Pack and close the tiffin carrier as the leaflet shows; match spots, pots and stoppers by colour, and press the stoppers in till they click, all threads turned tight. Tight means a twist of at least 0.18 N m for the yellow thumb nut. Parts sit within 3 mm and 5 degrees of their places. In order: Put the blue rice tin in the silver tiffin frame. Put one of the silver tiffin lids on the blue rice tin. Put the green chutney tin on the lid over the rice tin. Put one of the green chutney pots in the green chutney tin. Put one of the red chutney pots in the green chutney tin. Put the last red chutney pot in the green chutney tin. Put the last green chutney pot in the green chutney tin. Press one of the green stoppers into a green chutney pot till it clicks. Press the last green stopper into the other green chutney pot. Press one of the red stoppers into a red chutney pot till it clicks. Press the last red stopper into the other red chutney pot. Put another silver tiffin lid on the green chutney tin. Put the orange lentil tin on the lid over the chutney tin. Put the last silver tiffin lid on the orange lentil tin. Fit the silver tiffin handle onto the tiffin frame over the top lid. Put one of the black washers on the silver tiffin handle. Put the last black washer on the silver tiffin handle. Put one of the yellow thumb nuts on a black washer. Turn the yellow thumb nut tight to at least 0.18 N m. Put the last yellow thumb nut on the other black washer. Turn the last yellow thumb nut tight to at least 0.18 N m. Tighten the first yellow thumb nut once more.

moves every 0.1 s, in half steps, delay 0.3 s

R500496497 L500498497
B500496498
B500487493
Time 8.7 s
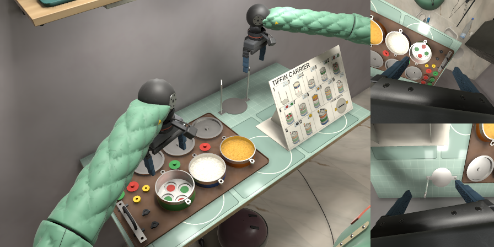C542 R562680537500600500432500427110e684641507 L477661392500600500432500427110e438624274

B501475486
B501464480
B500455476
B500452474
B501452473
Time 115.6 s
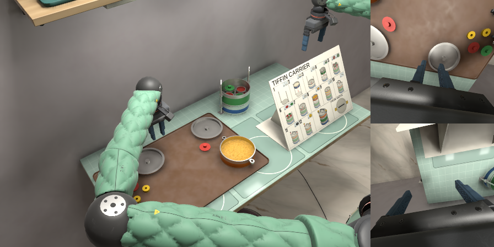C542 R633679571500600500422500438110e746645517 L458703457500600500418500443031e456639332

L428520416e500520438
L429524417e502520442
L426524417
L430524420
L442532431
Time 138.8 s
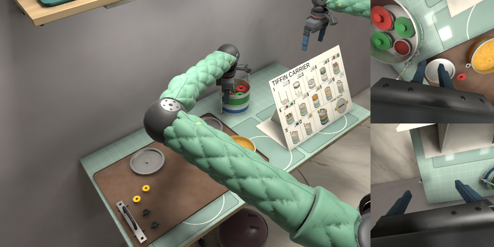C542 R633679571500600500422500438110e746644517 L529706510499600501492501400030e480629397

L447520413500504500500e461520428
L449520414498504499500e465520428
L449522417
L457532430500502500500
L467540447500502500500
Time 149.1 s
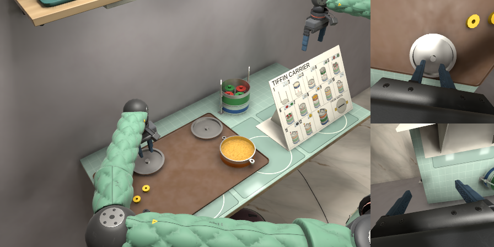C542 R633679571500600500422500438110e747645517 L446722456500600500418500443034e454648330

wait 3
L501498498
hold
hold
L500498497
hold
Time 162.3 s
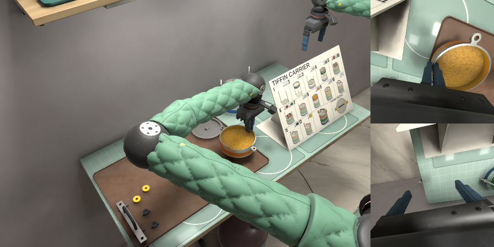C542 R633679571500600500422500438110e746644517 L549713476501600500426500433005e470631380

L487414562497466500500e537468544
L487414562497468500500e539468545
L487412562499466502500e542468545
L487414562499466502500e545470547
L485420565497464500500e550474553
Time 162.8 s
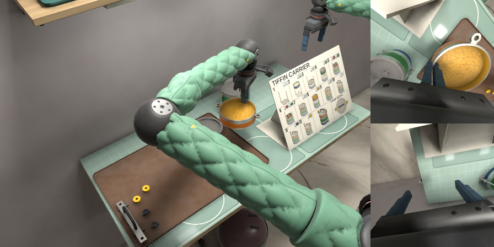C542 R633679571500600500422500438110e746645517 L546690494502600498452499412005e478620387

L483426572497460500500
L482448583498456503500
L482474590498452503500
L480494596496448502500
L479510598496446502500e578528593
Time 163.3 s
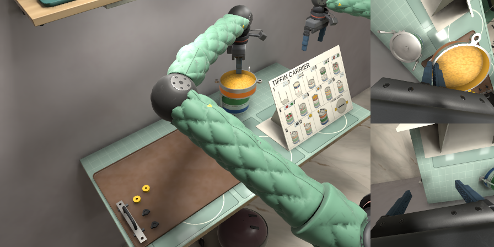C542 R633679571500600500422500438110e746645517 L542668513503600497485497401005e489610398

L480518596496448502500e584536595
L480522589496452502500e587548598
L482532576498458503500
L487538555498468503500
L493532527499482502500
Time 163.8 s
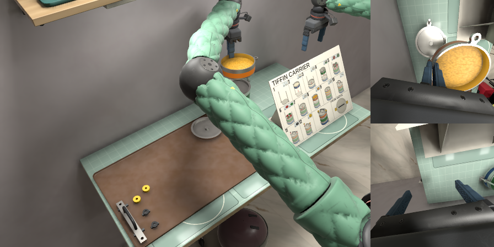C542 R633679571500600500422500438110e746644517 L536668540504600495533494406005e507613418

L497524508
L498514496
L499506494498500499500
hold
L500496497497500498500
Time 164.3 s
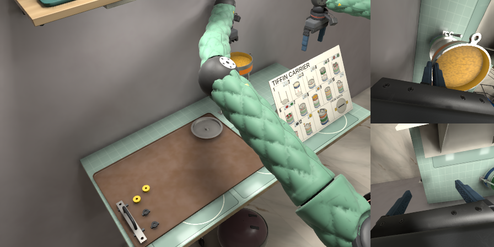C542 R633679571500600500422500438110e746644517 L534676554503600494556494417005e517621429

hold
hold
hold
hold
L500494493
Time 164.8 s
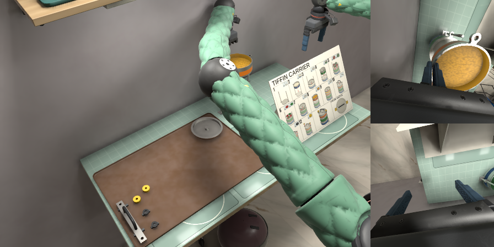C542 R634679571500600500422500438110e746644517 L534678554504600494556493417005e517622430

hold
L499494494
hold
hold
hold
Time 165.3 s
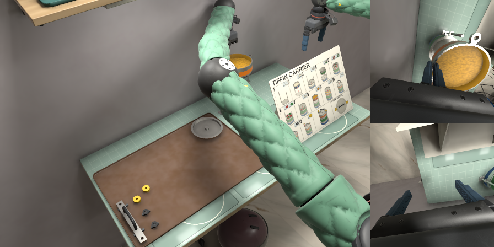C542 R633679571500600500422500438110e746644517 L533678554504600494556493417005e517622429

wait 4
L501514498497500498500
L501532498497502498500
L501540498
L500538497
L499526494
L500512493
L502508494
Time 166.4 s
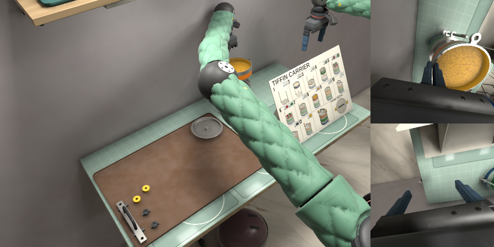C542 R633679571500600500422500438110e746644517 L534683554504600493555492417005e516625431

L501506496
L500502497
hold
hold
hold
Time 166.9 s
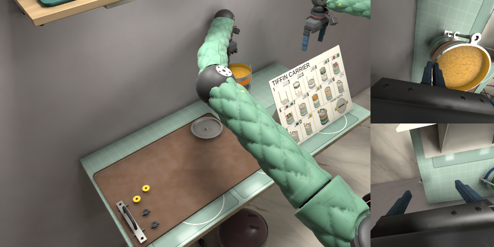C542 R633679571500600500422500438110e746644517 L534690554504600493555492417005e515628431

L498498499
L497506500
L497514500498500499500
L497518500
L498520499
L498520499
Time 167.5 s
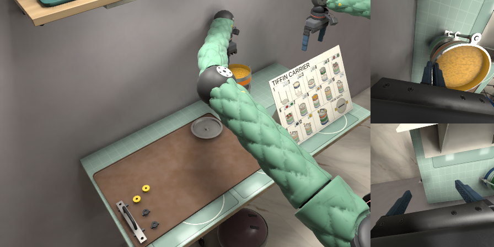C542 R633679571500600500422500438110e746644517 L533692554504600492555491417005e516629431

L500514497505500504500
L500510497511500508500e503502500
hold
L501496496504500501500
hold
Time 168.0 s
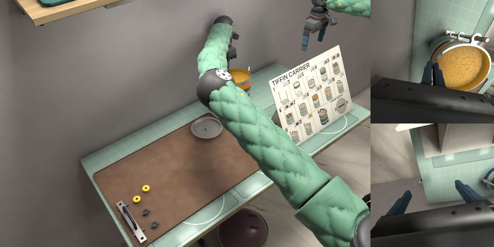C542 R633679571500600500422500438110e746644517 L533698554504600493555492417005e515632431

hold
hold
L501500496500500500510
L501500496500500500509
hold
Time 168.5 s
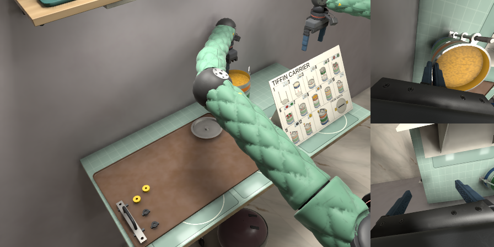C542 R633679571500600500422500438110e746644517 L533699554501600498555498416005e513629429

hold
L497482490500498500500
L494456484500494500500
L484438464500486500500
L473436438502476501500
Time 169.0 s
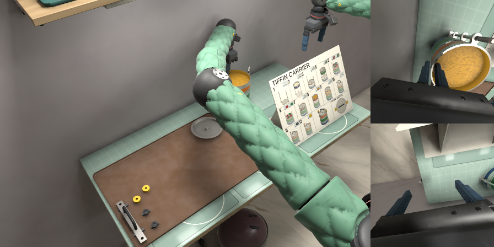C542 R633679571500600500422500438110e746644517 L533699554501600498555498416014e513630429

L463442419502470501500
L458454411500466500500e452464440
L456476407500464500500e451470438
L458504411500464500500e452488440
L460532415498466499520e451504445
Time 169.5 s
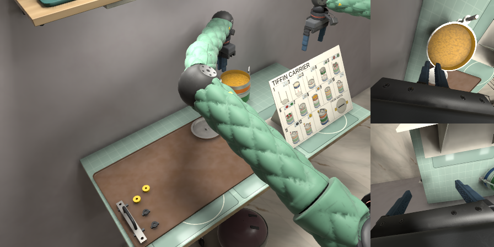C542 R633679571500600500422500438110e746644517 L527685540500600499570500429014e503619418

L465556423498470499500e456516456
L467570429500472500500e460524464
L469580433500474500500e465530470
L472580436501476498500
L474580440501478498500
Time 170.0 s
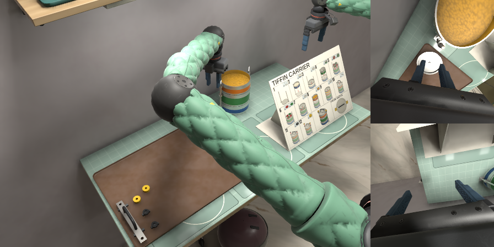C542 R633679571500600500422500438110e746644517 L516692518500600500589500454034e488612397

L475582445500480500500
L482574460500484500500
L488562472500490500500e491532506
L495540486
L497522493
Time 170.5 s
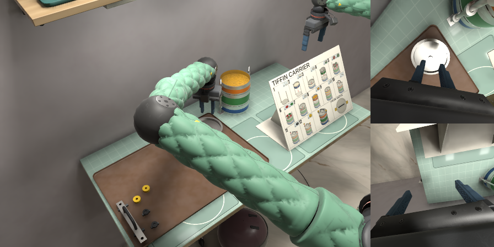C542 R633679571500600500422500438110e746644517 L509715502500600500597500474034e478618386

L500508497
L500498497
hold
hold
hold
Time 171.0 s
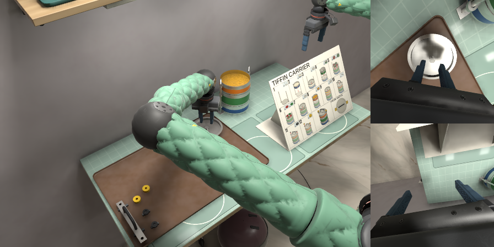C542 R633679571500600500422500438110e746645517 L508724500500600500597500477034e476622385

hold
L502498501
hold
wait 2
L500514497500498500500
L498532496
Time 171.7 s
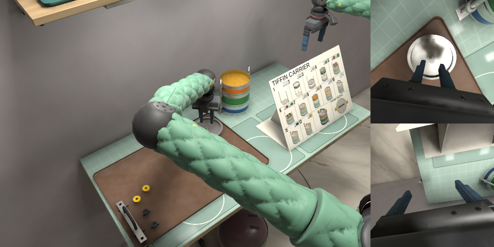C542 R633679571500600500422500438110e746645517 L508724500500600500597500477034e476623386

L498536496
L500530497
L500520497
L500510497
L501504496
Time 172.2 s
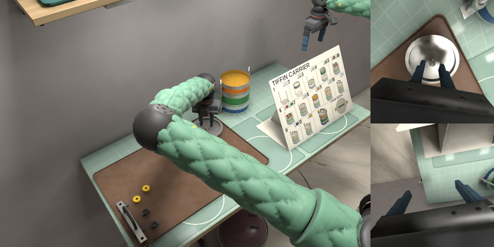C542 R633679571500600500422500438110e746645517 L508730500500600500597500477034e476626387

L501502496502500501466
L500502497
hold
hold
hold
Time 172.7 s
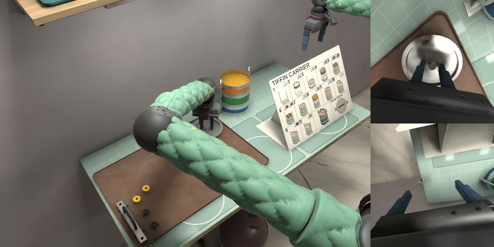C542 R633679571500600500422500438110e746645517 L508733500500600500597500477034e475627387

hold
hold
L501472498e509494511
L503444502500498500500
L507414507500496500500
L513402509500492500500
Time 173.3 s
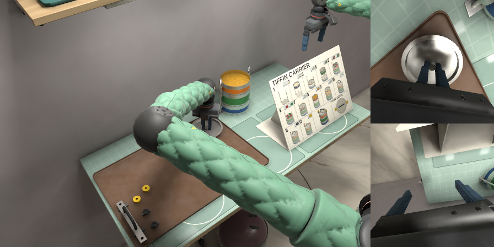C542 R633679571500600500422500438110e746645517 L508734500500600500597500477017e475628387

L517396514500492500500
L519402518500492500500e525468520
L519398521500490500500e529462521
L518400520500490500500e531464522
L519400518500488500500e530470524
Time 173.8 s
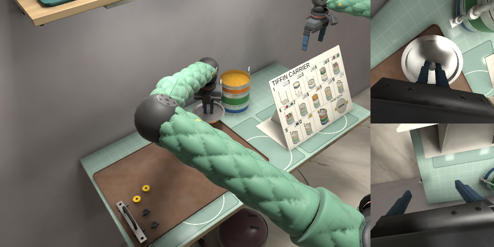C542 R634679571500600500422500438110e746645517 L511710504500600500599500483017e478617386

L524406522500488500500e533472529
L536426539500482500500e545480550
L551450556500472500500e556490570
L561472569500468500500e564500586
L563482573500466500500e567508588
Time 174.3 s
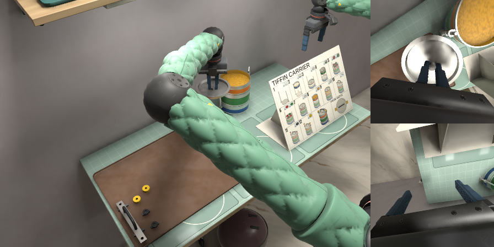C542 R633679571500600500422500438110e746644517 L517684511500600500600500494017e486605388

L563490573501466498500e570514588
L561494569503466500500
L557512561502468501500
L548532550502474501500
L528542530502486501500
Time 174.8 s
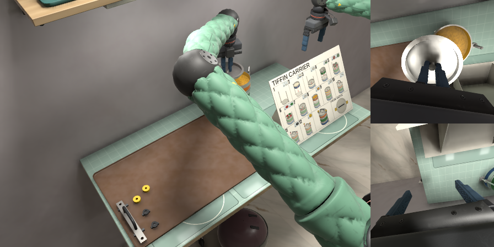C542 R633679571500600500422500438110e746644517 L532679529500600499597500522017e502601406

L511544513500494500500
L500532500501498498500
L499516494
L501504496
L502498497
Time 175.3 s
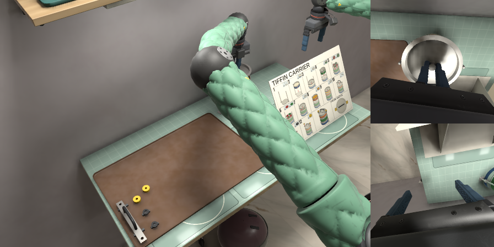C542 R633679571500600500422500438110e746644517 L543689541500600499591500541017e512607419

hold
hold
hold
hold
L498496496
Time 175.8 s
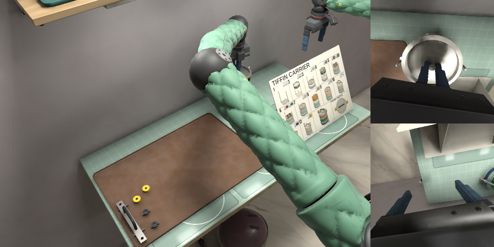C542 R634679571500600500422500438110e746644517 L543691541500600500591500541017e511608419

L499496494
L499496494
hold
hold
L500510497
L500524497
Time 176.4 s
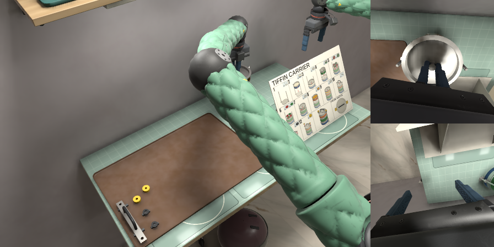C542 R633679571500600500422500438110e746644517 L542691540500600500591500541017e511608419

L500524497
L500518497
L500510497
L500508497
L500506497
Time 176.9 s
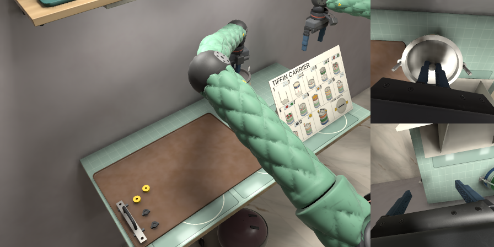C542 R633679571500600500422500438110e746644517 L542695541500600500591500541017e511610419

hold
L500504497
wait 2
L500496497
L500490497
L501488496
L502486497
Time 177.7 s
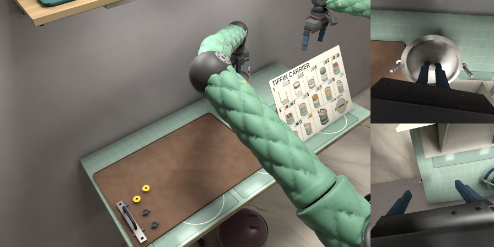C542 R633679571500600500422500438110e746644517 L542696540499600500591501541017e511610420

L502488497
hold
hold
L500496497
hold
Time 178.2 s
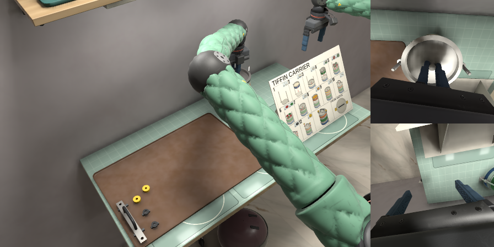C542 R633679571500600500422500438110e746644517 L542695541500600500591500541017e511610420

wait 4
L501496498
hold
hold
hold
L499502494
L499510494
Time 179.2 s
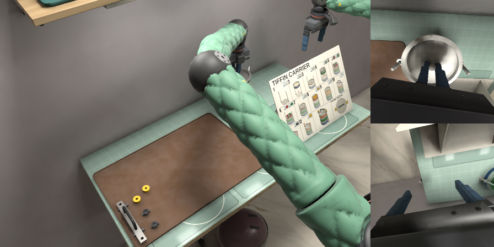C542 R633679571500600500422500438110e746644517 L543694541500600500591500541017e511610420

L500510497e513518519
L500504497e513516519
L501500496
hold
L500498497
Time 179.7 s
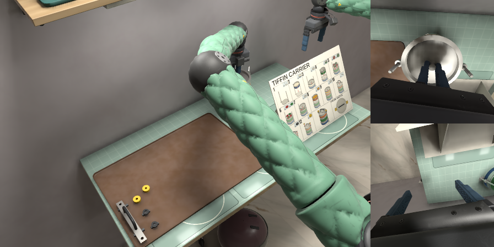C542 R633679571500600500422500438110e746644517 L543697541500600500591500541017e511610420

hold
hold
L500498497500500500511
hold
hold
hold
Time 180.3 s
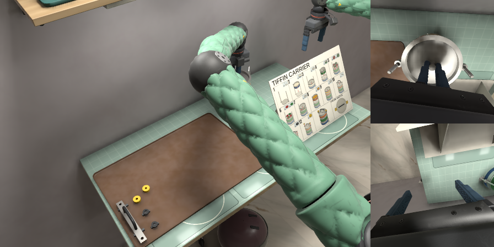C542 R633679571500600500422500438110e746644517 L543697541500600500591499541017e511610420

L499492494
L494470488
L486446478
L472436457502498501500
L455442436
L444462420500496500500
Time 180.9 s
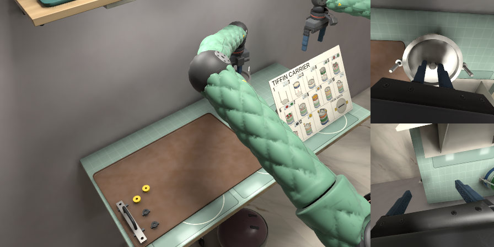C542 R633679571500600500422500438110e746644517 L542695540500600500591500541028e511609419

L437484413e452488440
L437504413498496499500e453496442
L437510413e450502439
L438512411500498500500e450504437
L437510410500496500500
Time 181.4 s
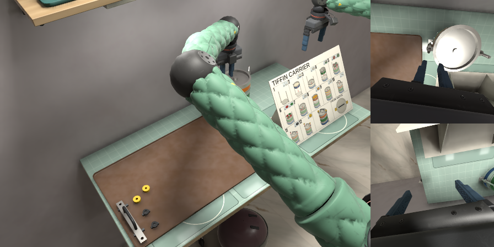C542 R633679571500600500422500438110e746644517 L530684523500600501590500543028e499599401

L438510411
L437512410498496499500
L440512412e462510436
L437512413499498502500
L438512411499496502500
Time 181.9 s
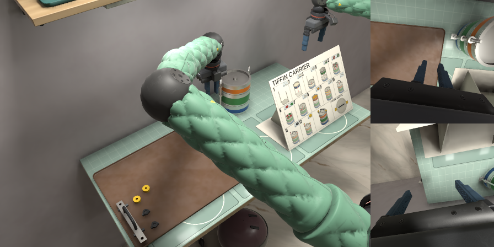C542 R633679571500600500422500438110e746644517 L513688499500600501589500546028e484597379

L440512412500496500500e454538427
L437512413500496500500e449554421
L437514413e461546425
L438514411498498499500e469538423
L438512411500496500500e462558419
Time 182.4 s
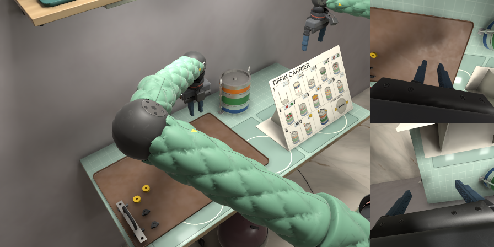C542 R634679571500600500422500438110e746644517 L496692475500600501587500549028e473601354

L438510411500496500500e465562418
L438514411500496500500e479544423
L439514414e487538426
L437512413498498499500e483560421
L436512412498496499500e486562421
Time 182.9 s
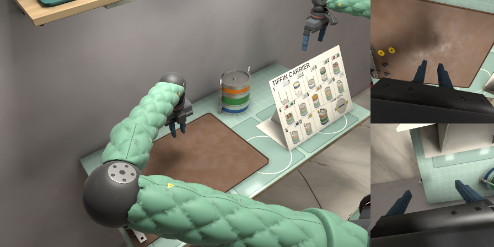C542 R633679571500600500422500438110e746645517 L479696451500600501586499551028e463614327

L437514410499496502500
L437512410499496502500
L440512412
L439514414500496500500
L440514415e506556430
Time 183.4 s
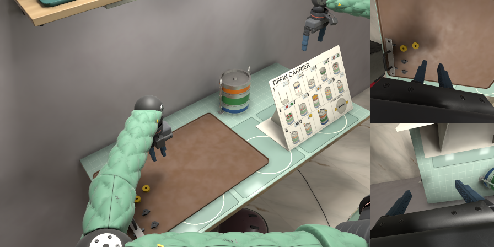C542 R633679571500600500422500438110e746645517 L462700428500600501584500554028e460627301

L439514414500498500500
L439518414500496500500
L451526428
L462536443499498502500
L479536468
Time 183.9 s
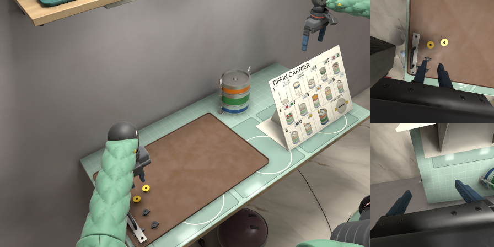C542 R633679571500600500422500438110e746645517 L445704404500600501583499556028e463642278

L492530487
L500514497
hold
hold
hold
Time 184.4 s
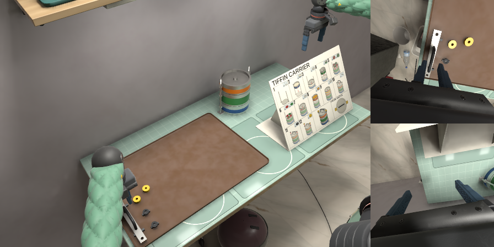C542 R633679571500600500422500438110e746645517 L436713392500600501582500558028e465649268

hold
L502498501
L503498502
hold
hold
hold
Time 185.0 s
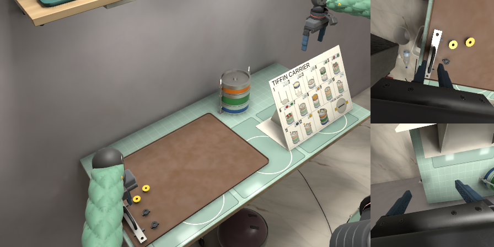C542 R633679571500600500422500438110e746645517 L436714392500600501582500558028e465649268

L502514497
L501532496e495496514
L501536496
L501528498
L501520498
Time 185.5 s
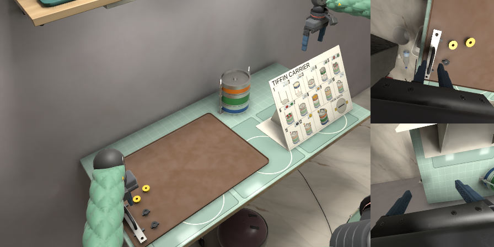C542 R633679571500600500422500438110e746644517 L436717392500600500582500558028e465650269

L501512498
L502506497e495508511
L502502497500500500472e495510511
L501500498e495504511
Le494498515
